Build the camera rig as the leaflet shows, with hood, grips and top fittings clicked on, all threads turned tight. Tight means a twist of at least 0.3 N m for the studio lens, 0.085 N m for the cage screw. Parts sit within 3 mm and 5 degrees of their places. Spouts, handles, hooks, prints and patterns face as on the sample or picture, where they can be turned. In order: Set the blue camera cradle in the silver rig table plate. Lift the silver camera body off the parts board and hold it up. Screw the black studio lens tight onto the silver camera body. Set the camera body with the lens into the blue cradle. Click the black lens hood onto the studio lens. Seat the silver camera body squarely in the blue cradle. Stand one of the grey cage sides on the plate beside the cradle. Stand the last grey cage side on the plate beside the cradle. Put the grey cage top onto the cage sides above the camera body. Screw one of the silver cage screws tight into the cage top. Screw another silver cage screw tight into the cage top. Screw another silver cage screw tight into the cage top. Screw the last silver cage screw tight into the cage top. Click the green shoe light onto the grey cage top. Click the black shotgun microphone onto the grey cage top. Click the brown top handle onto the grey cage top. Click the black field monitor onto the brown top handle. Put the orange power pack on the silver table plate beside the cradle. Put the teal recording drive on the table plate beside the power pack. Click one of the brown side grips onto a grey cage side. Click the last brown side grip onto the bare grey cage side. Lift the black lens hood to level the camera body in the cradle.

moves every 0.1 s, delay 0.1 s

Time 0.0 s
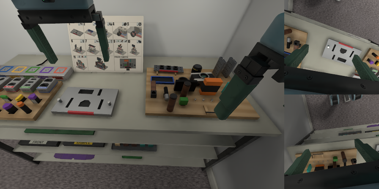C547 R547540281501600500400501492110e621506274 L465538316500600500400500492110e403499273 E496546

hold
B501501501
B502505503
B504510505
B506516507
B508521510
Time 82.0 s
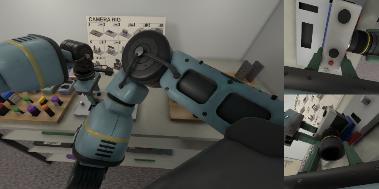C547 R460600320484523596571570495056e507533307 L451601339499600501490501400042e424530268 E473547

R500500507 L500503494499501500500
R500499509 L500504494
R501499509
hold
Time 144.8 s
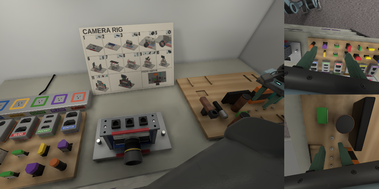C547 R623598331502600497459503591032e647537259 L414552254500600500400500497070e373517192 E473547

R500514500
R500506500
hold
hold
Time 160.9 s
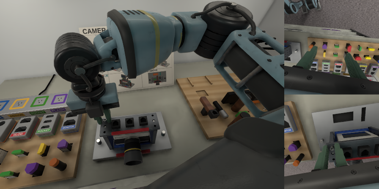C547 R473584302502600502594497535017e545525327 L414552254500600500400500497070e373517192 E473547

R500500500500440499500e500505501
R500500500500440499500
R500500500500440500500
R501500500499440500500
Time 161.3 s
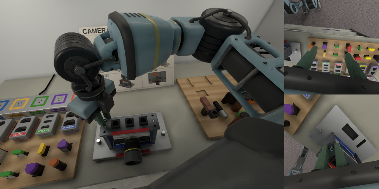C547 R473584302503600502531497595017e545528327 L414552254500600500400500497070e373517192 E473547

R501500501500440500500e501505501
R500500501500441500500
R500500500500441499500
R500500500500440499500e499502500
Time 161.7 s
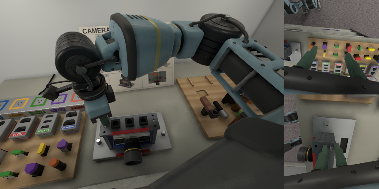C547 R473584302502600502446499584017e545531328 L414552254500600500400500497070e373517192 E473547

R500500500500439500500
R500500500500439500500
R500500500499441500500
R500500500500441499500
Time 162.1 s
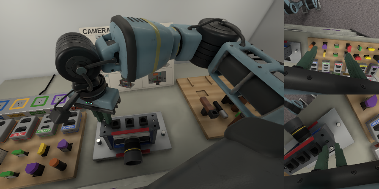C547 R473584302502600502402502522017e545533328 L414552254500600500400500497070e373517192 E473547

R500500500500441500500e499503500
R500500500500439500500
R500500500500440500500
R500500500500446499500
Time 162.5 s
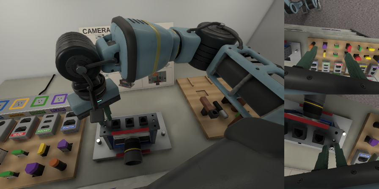C547 R473584302502600502421503439017e545535328 L414552254500600500400500497070e373517192 E473547

R500500500500455499500e500500500
R500500500500473500500
R500500500500490500500
hold
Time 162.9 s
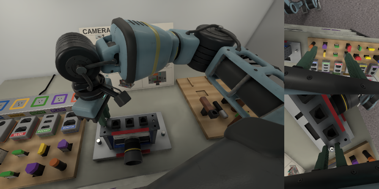C547 R473584302502600502485502401017e545536328 L414552255500600500400500497070e373517192 E473547

hold
R500500500500519500483
R500500500500539500500
R500500500500552500500
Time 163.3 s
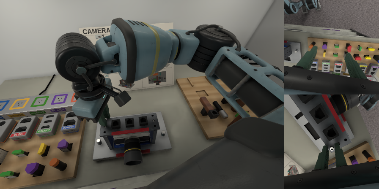C547 R473584302502600502476502403010e544536328 L414552254500600500400500497070e373517192 E473547

R500500500500557500500
R500500500500560500500e502493500
R500500500500560500500
R500500501501560500500
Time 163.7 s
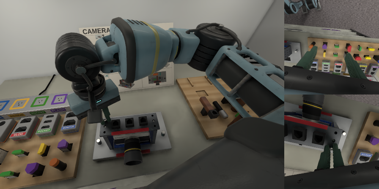C547 R473584302503600501413503451009e544535328 L414552254500600500400500497070e373517192 E473547

R500500501501560500500
R500500500501560500500
R500500500500560500500
R500500500500560500500e500492499
